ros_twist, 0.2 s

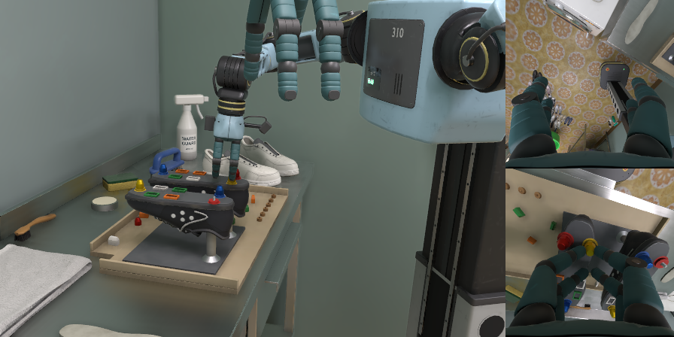R 373 -224 1079, 9 -2 -100, 20 98 0, 10, tips 19 -12 130, 19 14 130, -19 9 129, -19 -9 129. L 430 388 1361, 0 0 -100, 0 -100 0, 112, tips 19 66 131, 19 -66 131, -19 -66 131, -19 66 131. Base. Camera 574 853 1413, -23 -93 -28, -97 23 3

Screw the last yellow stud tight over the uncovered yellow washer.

right_twist: {linear: {x: -0.008, y: -0.024, z: 0.001}, angular: {x: -0.02, y: 0.03, z: -1.52}}
right_gripper: {position: 0.000}
right_thumb: {thumb_x: 0.000, thumb_y: 0.000, thumb_z: 0.000}
right_index: {index_x: 0.000, index_y: -0.008, index_z: -0.001}
right_middle: {middle_x: 0.000, middle_y: -0.009, middle_z: -0.002}
right_ring: {ring_x: 0.000, ring_y: 0.009, ring_z: -0.002}
left_twist: {linear: {x: 0.000, y: 0.000, z: 0.000}, angular: {x: 0.00, y: 0.00, z: 0.00}}
left_gripper: {position: 0.112}
left_thumb: {thumb_x: 0.000, thumb_y: 0.000, thumb_z: 0.000}
left_index: {index_x: 0.000, index_y: 0.000, index_z: 0.000}
left_middle: {middle_x: 0.000, middle_y: 0.000, middle_z: 0.000}
left_ring: {ring_x: 0.000, ring_y: 0.000, ring_z: 0.000}
cmd_vel: {linear: {x: 0.000, y: 0.000}, angular: {z: 0.00}}
